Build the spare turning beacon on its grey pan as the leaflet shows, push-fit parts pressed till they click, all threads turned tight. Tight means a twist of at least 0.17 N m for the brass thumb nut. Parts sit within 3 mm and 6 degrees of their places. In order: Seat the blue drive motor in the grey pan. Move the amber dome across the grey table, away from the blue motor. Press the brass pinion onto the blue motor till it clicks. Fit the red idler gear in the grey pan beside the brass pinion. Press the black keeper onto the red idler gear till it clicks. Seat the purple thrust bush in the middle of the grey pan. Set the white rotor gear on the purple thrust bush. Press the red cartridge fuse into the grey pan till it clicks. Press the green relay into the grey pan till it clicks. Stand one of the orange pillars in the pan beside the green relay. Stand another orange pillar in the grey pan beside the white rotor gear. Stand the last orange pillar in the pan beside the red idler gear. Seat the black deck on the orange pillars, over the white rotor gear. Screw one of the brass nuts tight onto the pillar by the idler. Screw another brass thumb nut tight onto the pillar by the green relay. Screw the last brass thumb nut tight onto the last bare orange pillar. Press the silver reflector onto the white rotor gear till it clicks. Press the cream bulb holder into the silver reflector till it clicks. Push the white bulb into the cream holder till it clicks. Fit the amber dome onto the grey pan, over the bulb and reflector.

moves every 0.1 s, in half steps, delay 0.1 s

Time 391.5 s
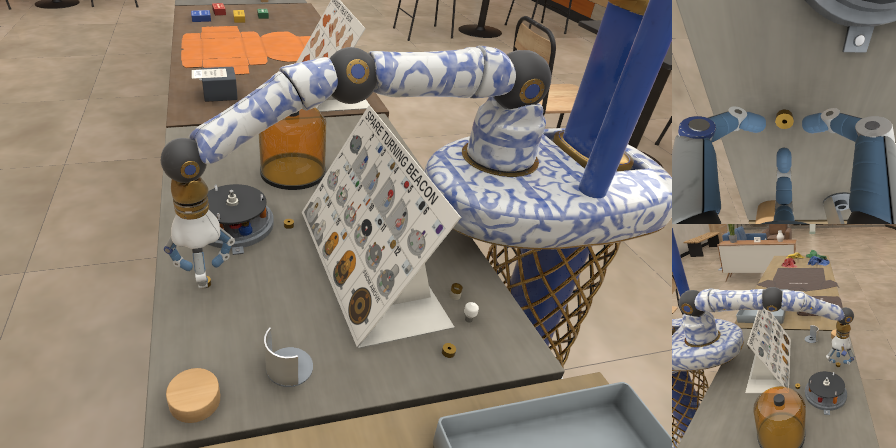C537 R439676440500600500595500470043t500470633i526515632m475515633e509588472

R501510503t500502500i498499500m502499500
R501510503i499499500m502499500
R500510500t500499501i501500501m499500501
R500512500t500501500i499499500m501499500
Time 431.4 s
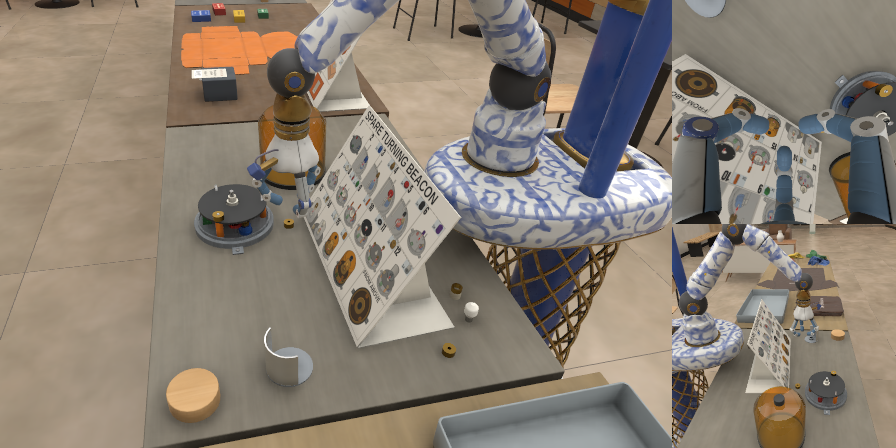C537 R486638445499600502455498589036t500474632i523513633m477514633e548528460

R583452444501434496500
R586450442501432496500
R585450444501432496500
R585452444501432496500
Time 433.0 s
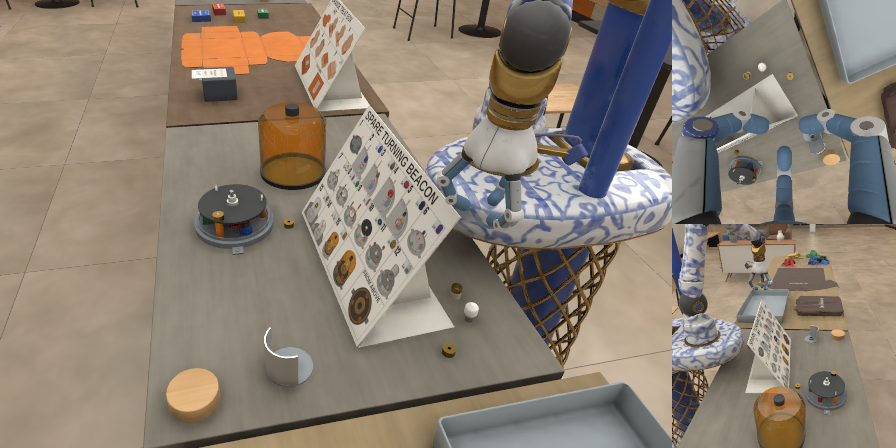C537 R555610399499600506431503428036t500474632i523513633m477514633e580514466

R502610501
R499610502
R499610502
R499610502
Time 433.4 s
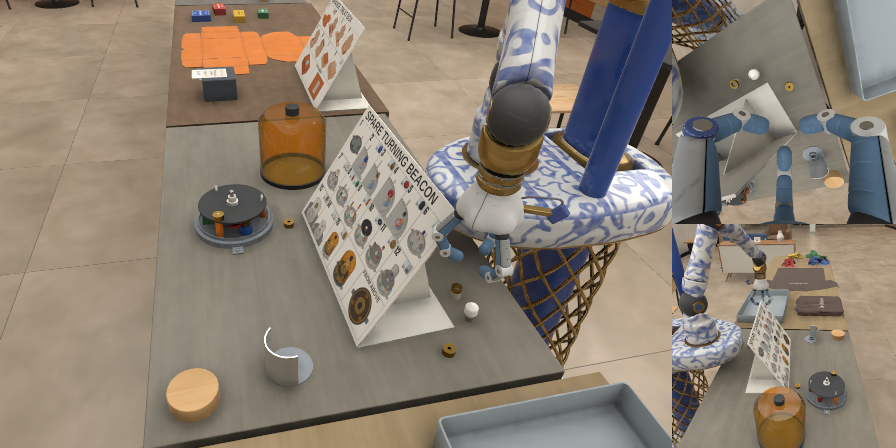C537 R555634398500600506432504427036t500474632i523513633m477514633e575519456

R499610502
R499610502499500502500
R499606502
R499600502
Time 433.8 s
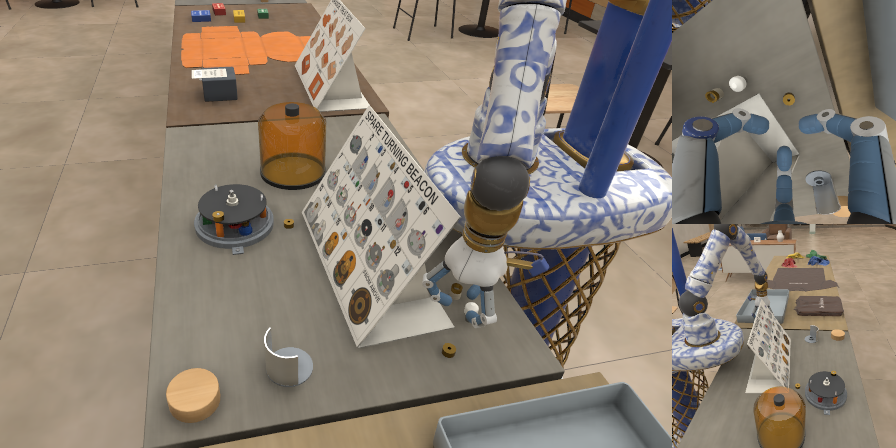C537 R555658399500600506432504427036t500474632i523513633m477514633e568528442

R499582502
R499560502
R500534500
R500516500
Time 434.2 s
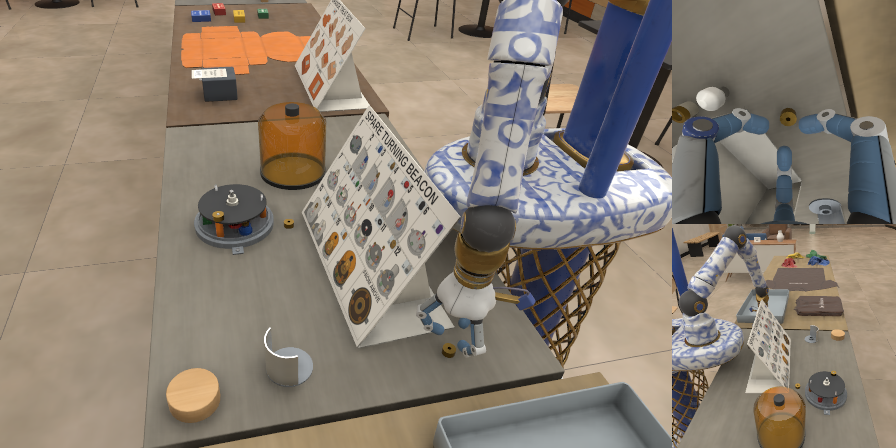C537 R555675399499600506432504427036t500474632i523513633m477514633e565540430

R500506500
hold
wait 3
R498502499
R496506499
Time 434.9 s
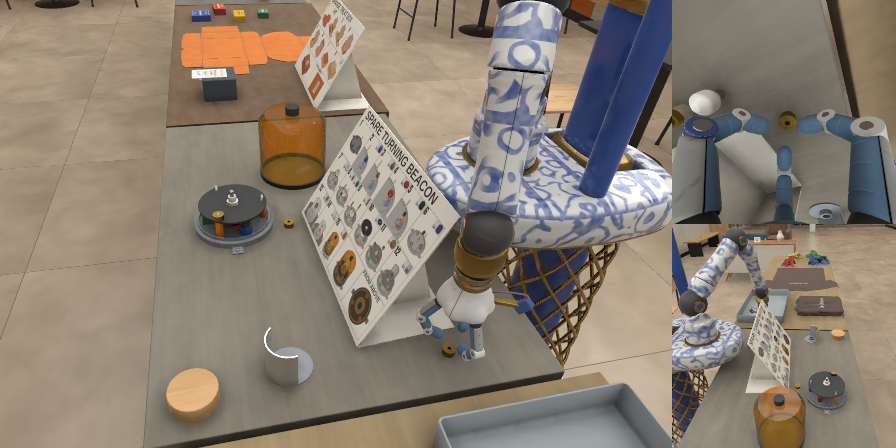C537 R555676399499600506432504427036t500474632i523513633m477514633e565541430

R496510499
R497510497
R497510497
R498510499
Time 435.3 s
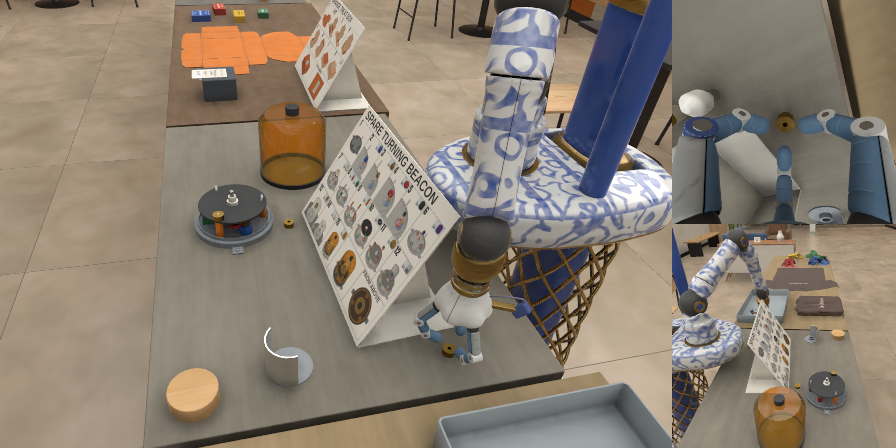C537 R555678398499600506432504427036t500474632i523513633m477514633e564542429

R500510500
R500510500
R500512500
R500512500
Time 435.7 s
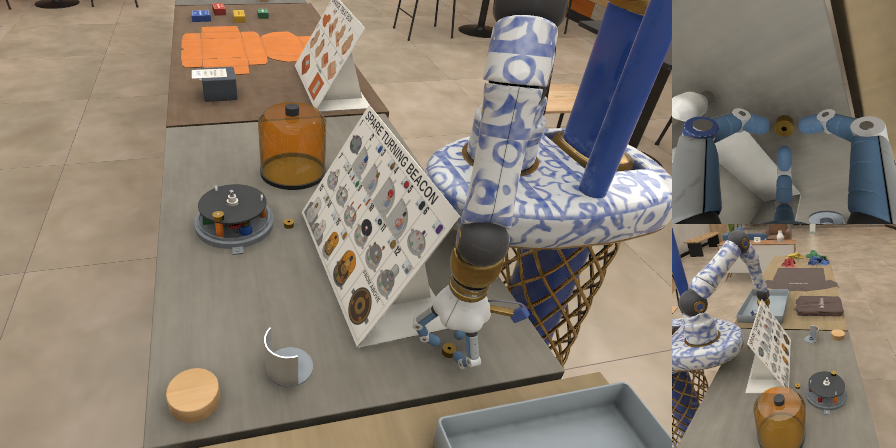C537 R554680398499600506432504427036t500474632i523513633m477514633e564544427

R500510500
R500510500
R500510500
R500508500
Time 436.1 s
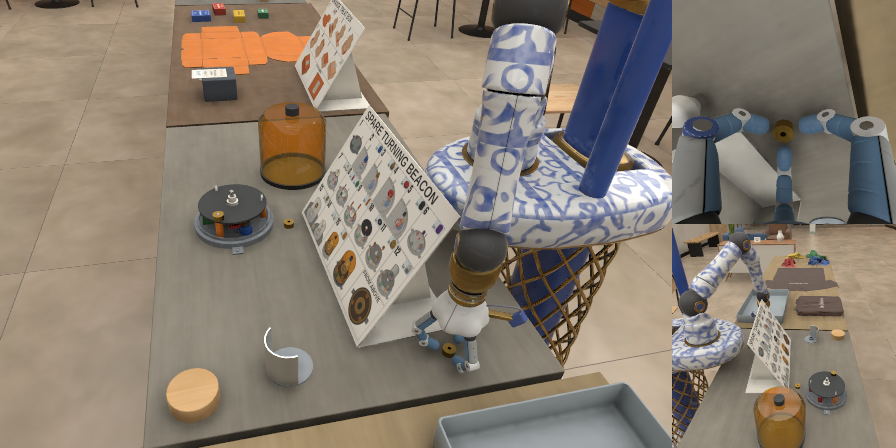C537 R554683398499600506432504427036t500474632i523513633m477514633e564546426

R502506501
hold
R500502500
R499504502
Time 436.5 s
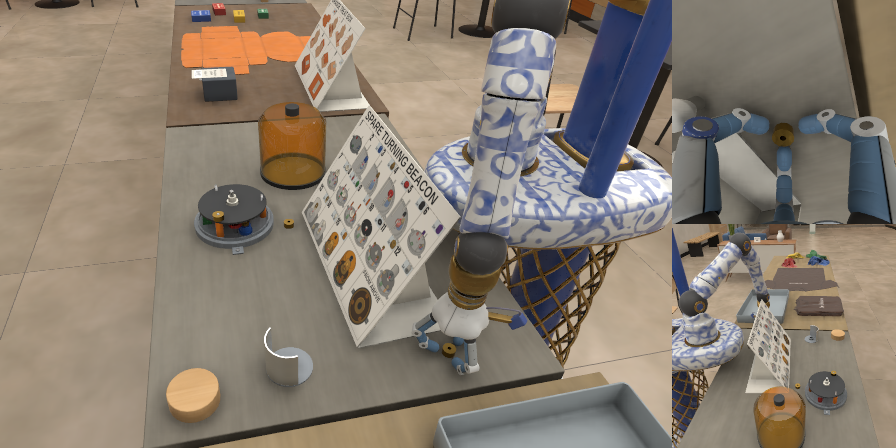C537 R555684398499600506432504427036t500474632i523513633m477514633e564547425

R499506502
R500498500
hold
hold
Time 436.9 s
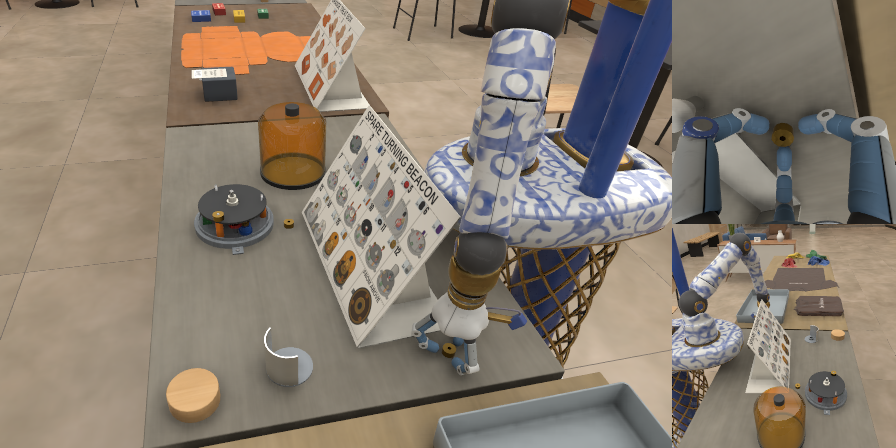C537 R554684398499600505432503427036t500474632i523513632m477514633e563547425

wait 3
R499500502t500504501i497498500m503498500
Rt500505501i496498500m504497500
Rt500505500i496498500m504497500
R500500500500498500500t500504500i496498500m504497500
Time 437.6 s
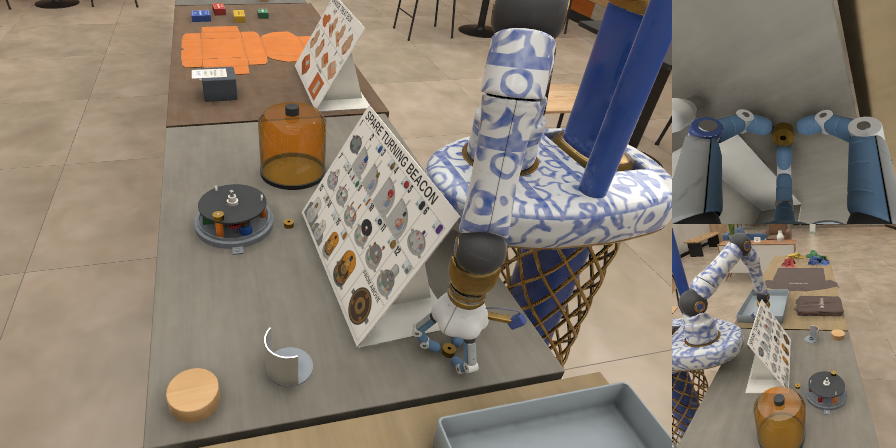C537 R554684398499600506432504427029t500478633i520512633m480512633e563547425

Rt500503500i496497500m504498500
Rt500503500i496497500m504498500
Rt500504500i496497500m504498500
R500500500500498500500t500499500i495498500m500499500
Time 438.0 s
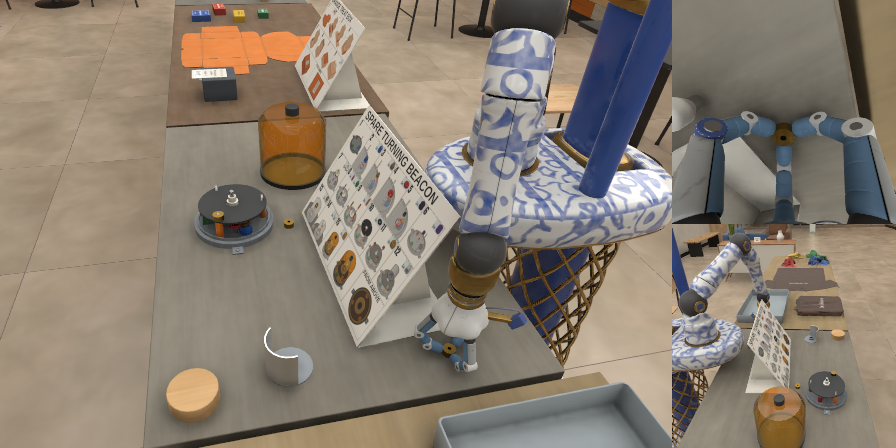C537 R554684398499600506432504426021t500481633i516509633m484509633e563547425

Rt500501498i497499498m502498498
R500502500500498500500t500503497i496498496m505497496
Rt500502498i498499497m504499497
Ri499499499m504499498
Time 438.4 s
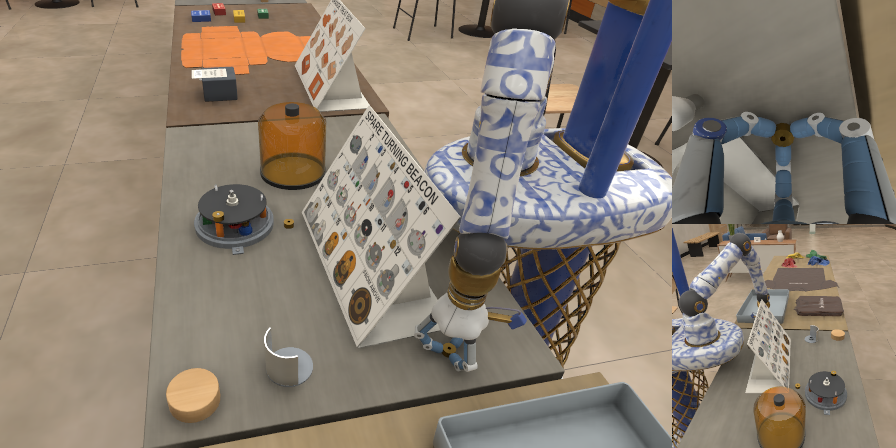C537 R554684398499600506433504425019t500482632i515508632m484508632e563547425

Rm503499499
Ri498499499
hold
R500496500t500502499i497499498m504498498
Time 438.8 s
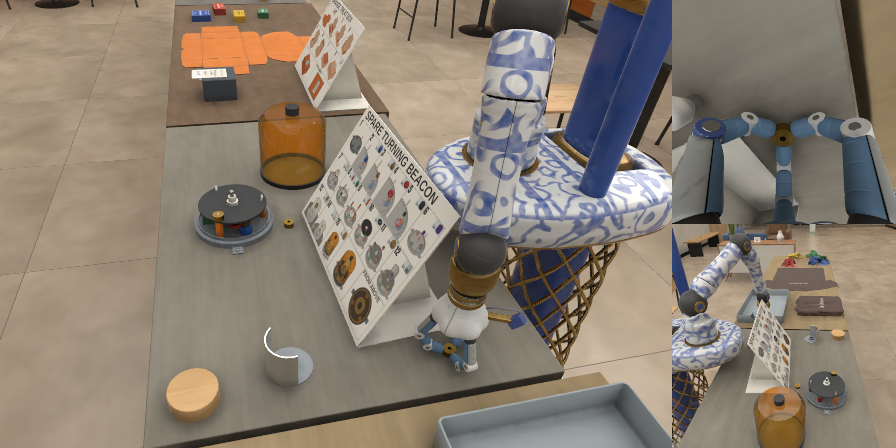C537 R554684398499600506434504425019t500481632i515508632m485509632e563547425

R500482500
R499464502
R501442503
R500422500
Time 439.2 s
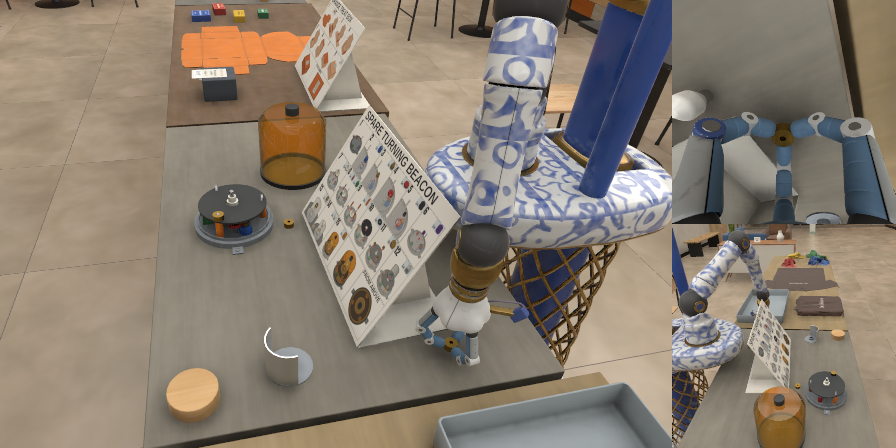C537 R554679398499600505434503425019t500481632i515508632m485509632e564544427

R500402500t500503499i496498498m504497497
R501392498m505497497
R500388500
R500390500
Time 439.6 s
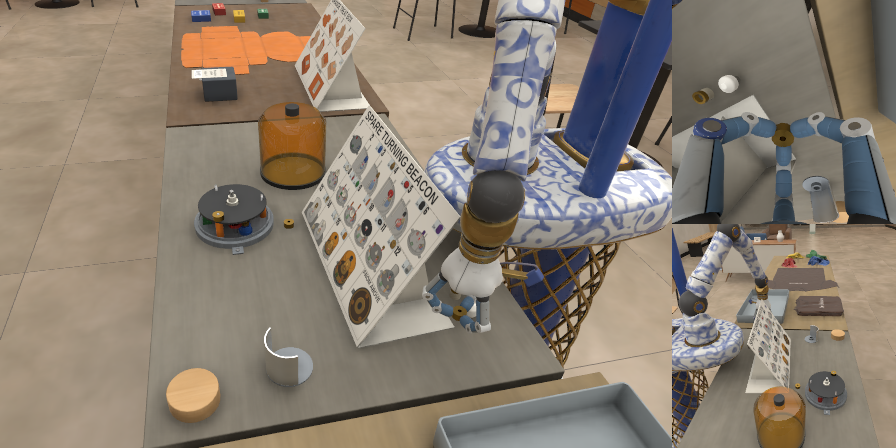C537 R554657398499600505433503425019t500482632i515508632m485508632e567531439

R500390500
R499388497
R499388497
R497388501501498498500
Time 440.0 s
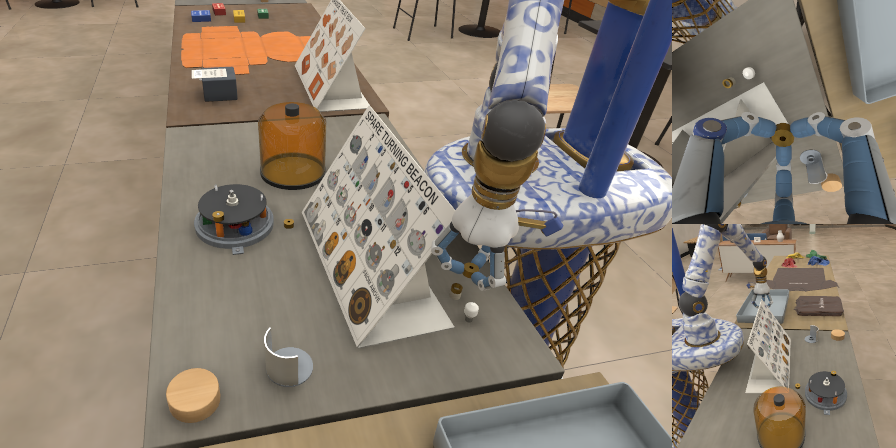C537 R554633398499600505433503425019t500482632i515508632m485508632e573520453

R494390504501496498500
R482404514501490498500
R457442535501480498500
R437480553501468498500
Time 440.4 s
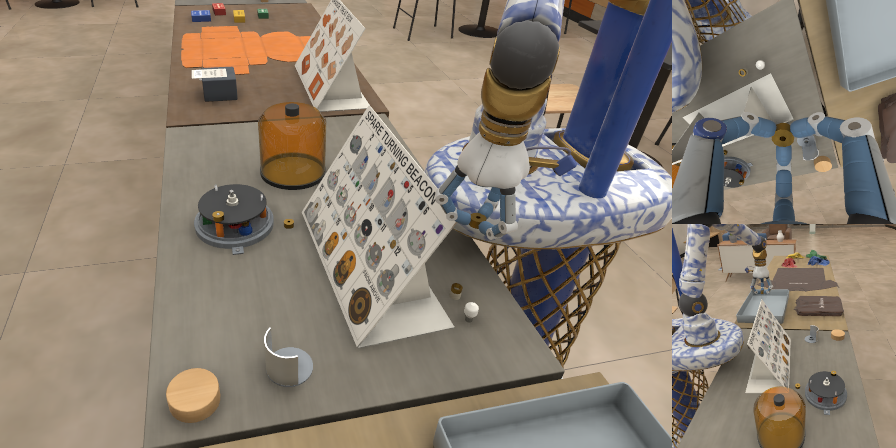C537 R550611402499600505440503420019t500482632i515508632m485508632e578514467

R428508561501464498500
R428522561501464498500
R430528561501464498500
R429530563498462499500
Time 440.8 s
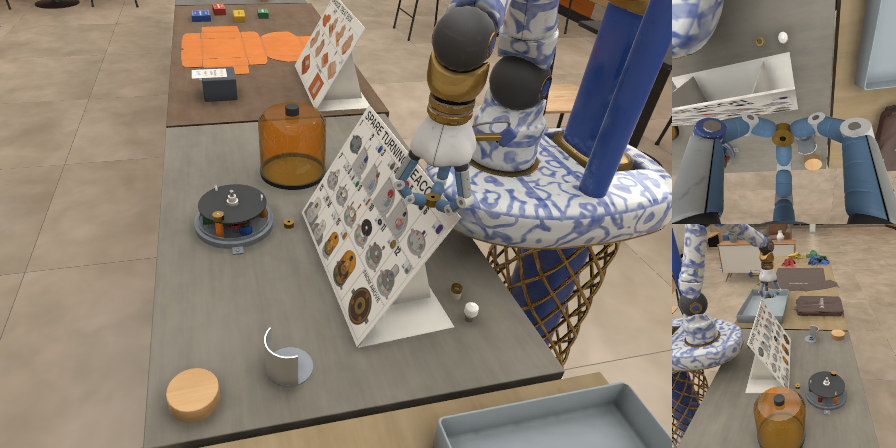C537 R537614413500600505460504408019t500482632i515508632m485508632e576513470

R429528563498462499500
R429528563500462500500
R428528561500464500500
R428528561500464500500
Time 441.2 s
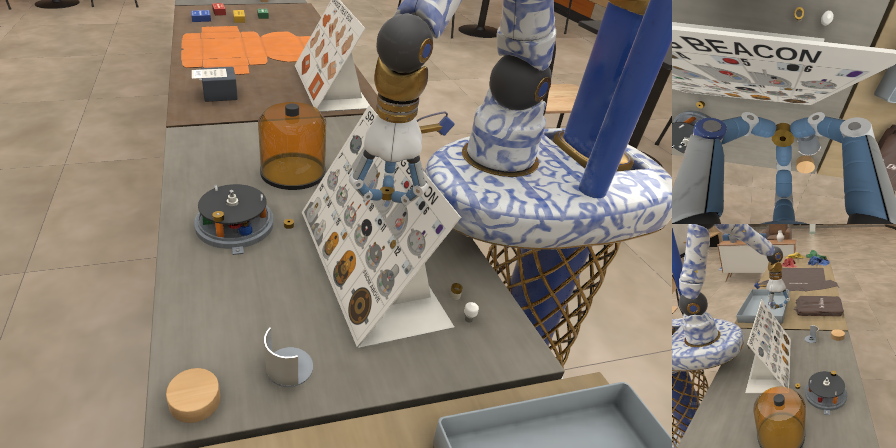C537 R521621427500600504488504401019t500482632i515508632m485508632e571514472

R430528561500462500500
R429530563498462499500
R429530563498464499500
R429528563500464500500
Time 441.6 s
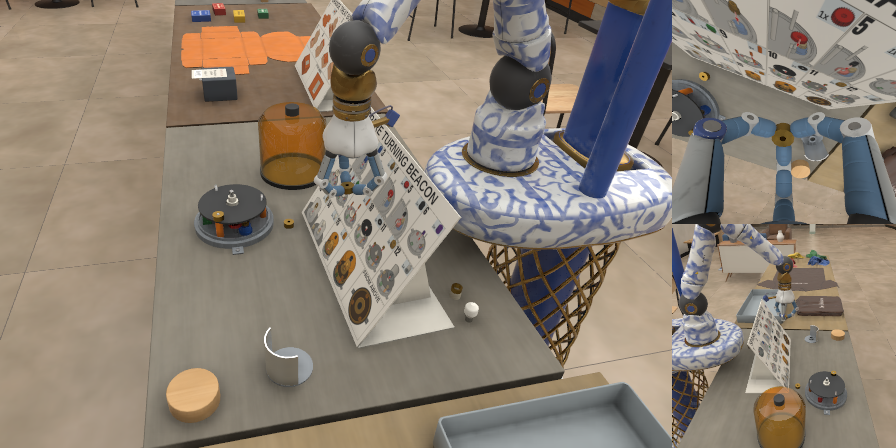C537 R506627441500600503515503401019t500482632i515508632m485508632e563516474

R430528561499462502500
R430528561499462502500
R427528562500464500500
R427528562500464500500
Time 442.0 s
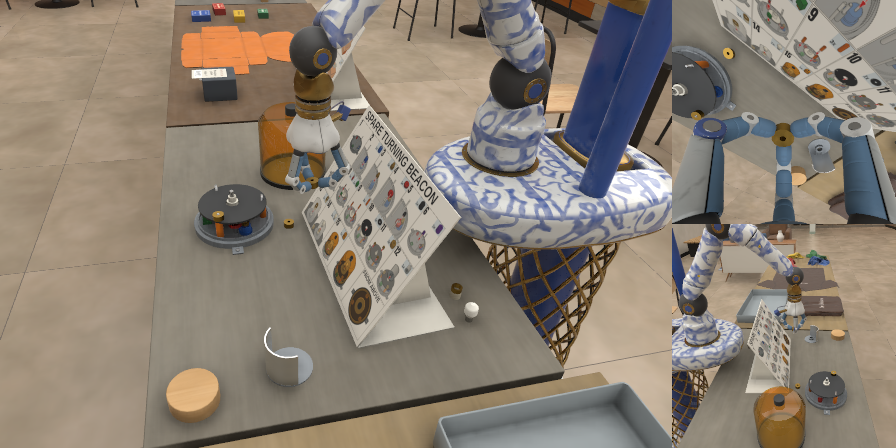C537 R491633454500600502542502409019t500482632i515508632m485508632e552521477

R430528561499462502500
R430528561499462502500
R430530561497464501500
R430530561497464501500
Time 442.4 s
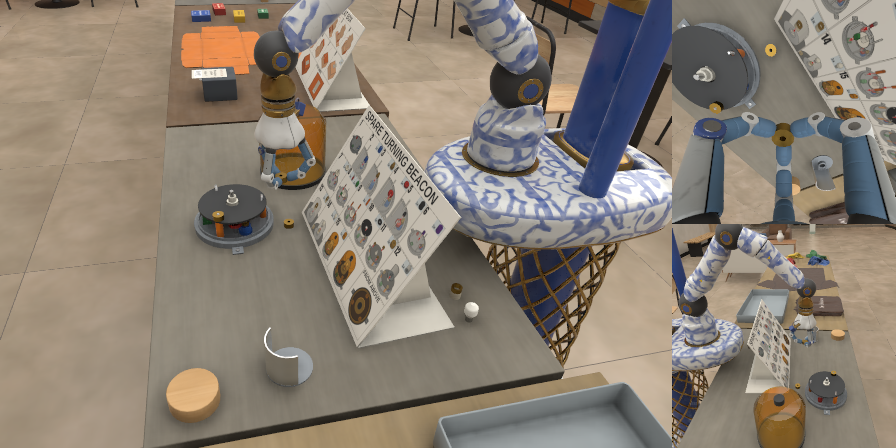C537 R475640468500600502565501424019t500482632i515508632m485508632e539528483

R430528561499462502500e453544529
R430528561500462500500
R428528561499462502500
R427530562499464502500
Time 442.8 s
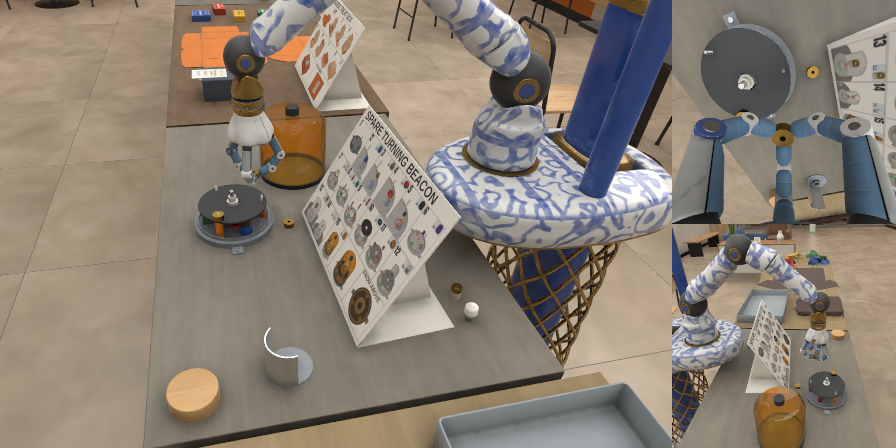C537 R460646482501600501584500445019t500482632i515508632m485508632e528538491

R430528561499464502500
R429530559499464502500
R431530559499464502500
R437532553499468502500
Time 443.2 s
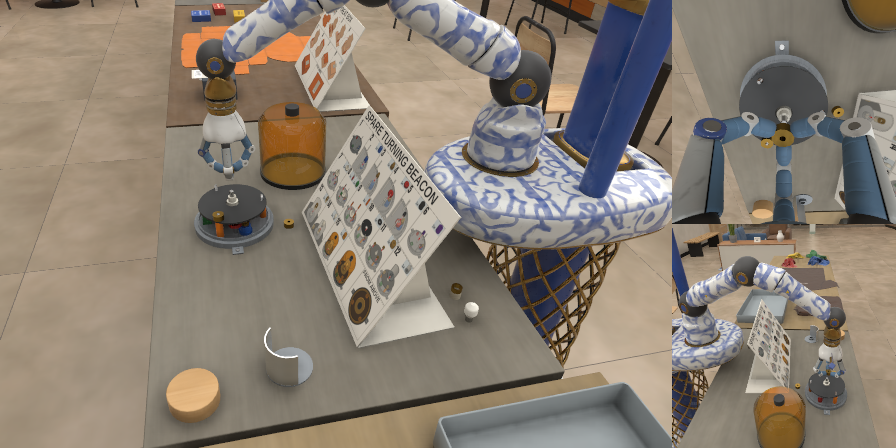C537 R445653495501600501595499470019t500482632i515508632m485508632e518553499

R454536538499476502500
R473534522499484502500
R486524508
R496514500
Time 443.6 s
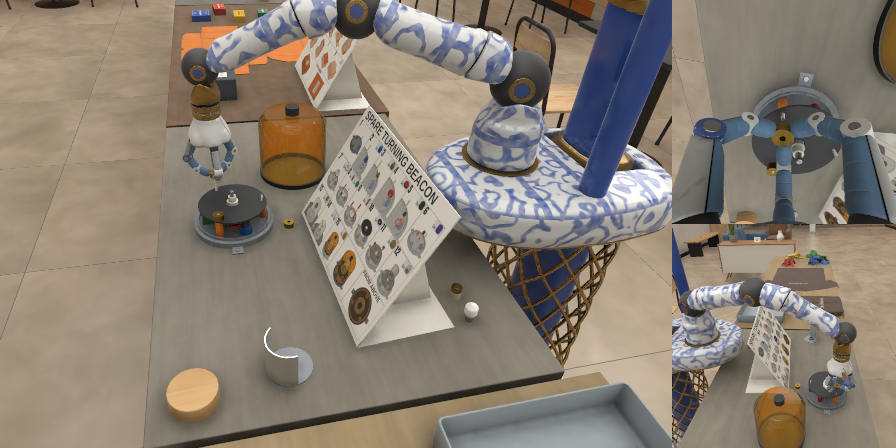C537 R436660503501600500599499486019t500482632i515508632m485508632e512569503

hold
hold
R500498500
hold
hold
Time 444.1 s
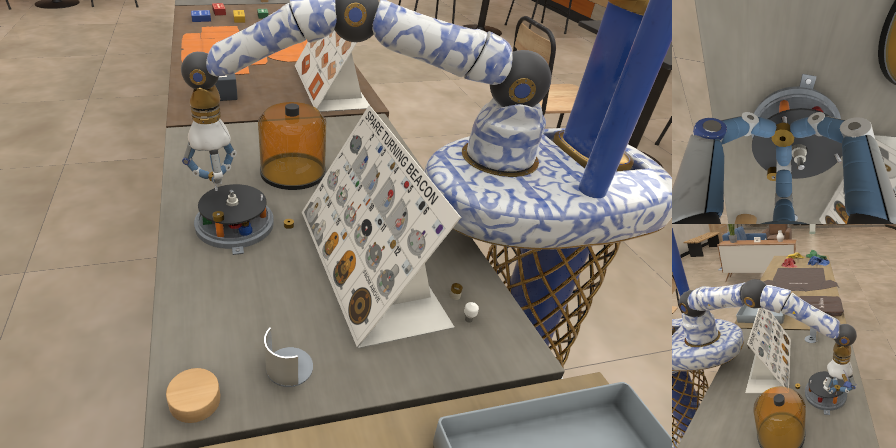C537 R436661503500600500599500486019t500482632i515508632m485508632e512570503

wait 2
R500500500m504496497
R502504501
R502508501
R502508501
